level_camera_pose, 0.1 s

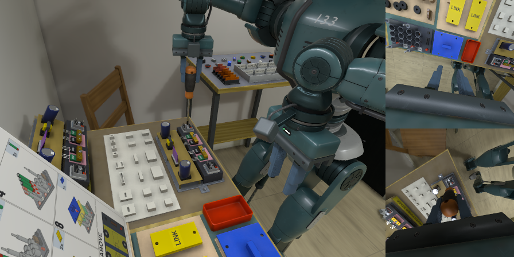R 12 310 731, 0 100 0, 99 0 10, 32. L 178 318 328, 0 100 0, -35 0 94, 34. Base. Camera 534, 4 56 83, 100 -6 0
R503578433500600500599500510032 L544580332500600500465500594034 B500500500

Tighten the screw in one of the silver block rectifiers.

R503577433500600500584500554020 L545580332
